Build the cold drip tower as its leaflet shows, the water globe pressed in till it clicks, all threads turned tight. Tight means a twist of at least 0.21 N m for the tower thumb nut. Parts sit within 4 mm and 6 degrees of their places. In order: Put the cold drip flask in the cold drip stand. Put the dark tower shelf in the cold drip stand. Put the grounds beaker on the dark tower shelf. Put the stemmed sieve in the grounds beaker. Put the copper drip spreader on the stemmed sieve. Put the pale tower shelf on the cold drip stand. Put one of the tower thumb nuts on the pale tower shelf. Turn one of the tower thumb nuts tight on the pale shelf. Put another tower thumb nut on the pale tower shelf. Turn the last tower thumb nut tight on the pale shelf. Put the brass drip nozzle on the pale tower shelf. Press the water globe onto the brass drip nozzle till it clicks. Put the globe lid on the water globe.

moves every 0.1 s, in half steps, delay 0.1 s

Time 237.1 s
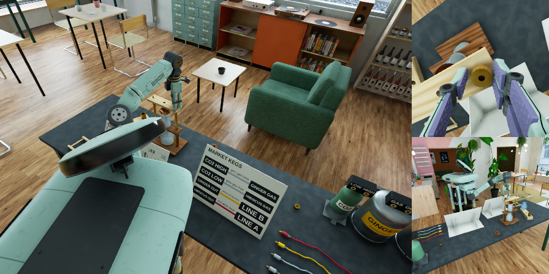C543 R469680508500600500565500424036e421651439

R499500502500382500500e499504502
R499500502502382501500
R498500499500382500500e497508505
R498498499500382500500
R498500499500382500500e500498500
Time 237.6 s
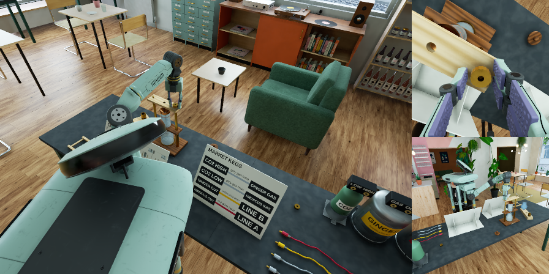C543 R468680508501600500598500518036e421651439

R498500499499382502500e500500500
R501500498500384500500
R500502500500382500500e499502502
R500500500500384500500
R500500500500384500500e499504502
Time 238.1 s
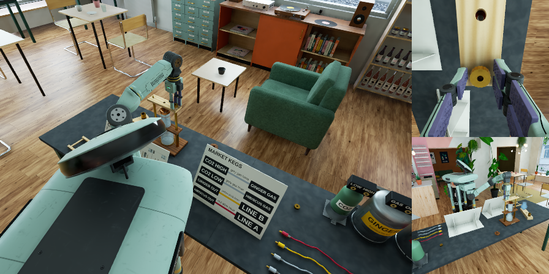C543 R468680508500600500533500595036e421651438

R501498498500384500500e499504502
R499500497500392500477
R498500499500428500500
R500500500500468500500
hold
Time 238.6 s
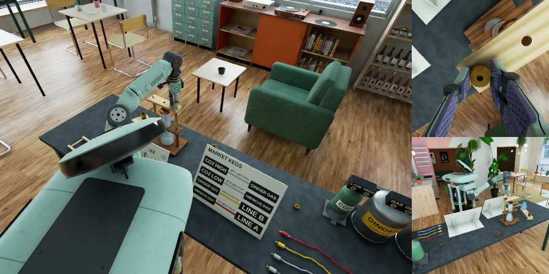C543 R468680508500600500460500592026e421650437

hold
R499500502500544500500
R499500502500588500500
R499500502500608500500
R499500502500610500500
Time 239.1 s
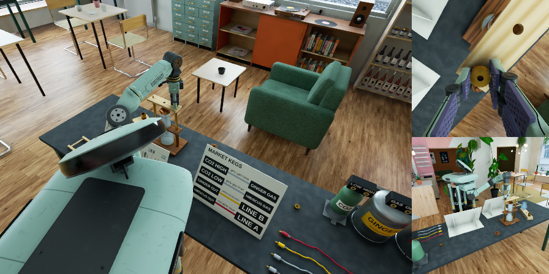C543 R468680508500600500517500599025e420652439

R499500502500608500500
R499500502500610500500
R499500502500608500500
R499500502500608500500
R500500500500608500500
